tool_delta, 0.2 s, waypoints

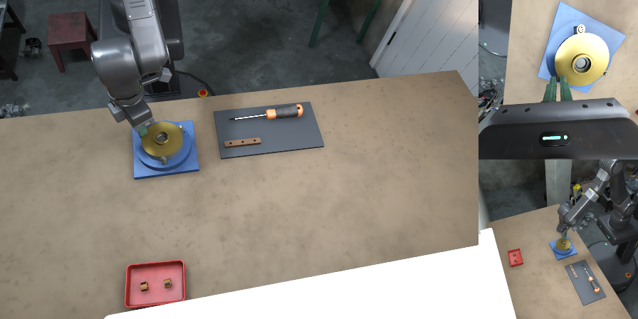R -203 681 443, 0 100 0, 60 0 -80, 7. Base. Camera 750, 5 88 47, 100 -6 0

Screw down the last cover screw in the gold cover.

R500500501500500560493 B500500500
